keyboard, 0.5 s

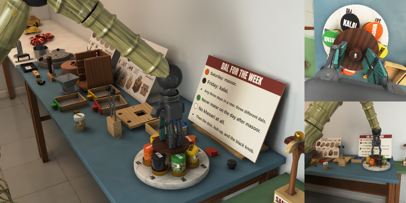R 37 638 1082, 0 100 0, -47 0 88, 56. Base. Camera 757, -2 41 91, 100 4 0

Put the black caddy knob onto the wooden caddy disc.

> d47 r35 s5 q7
